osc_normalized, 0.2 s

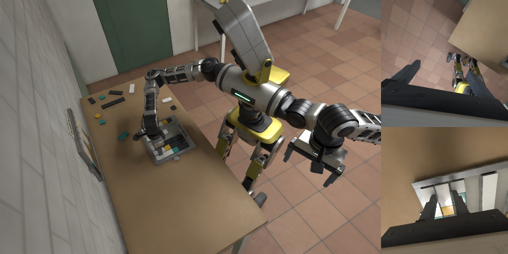R 417 -252 32, -1 0 -100, -31 -95 0, 38. L 301 349 377, 0 0 -100, 0 -100 0, 110. Base. Camera 757 369 975, -44 -48 -75, -69 72 -5

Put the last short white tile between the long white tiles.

[-0.001, 0.000, 0.022, 0.000, 0.000, 0.000, 0.20, 0.000, 0.000, 0.000, 0.000, 0.000, 0.000, -1.00, 0.000, 0.000, 0.000]
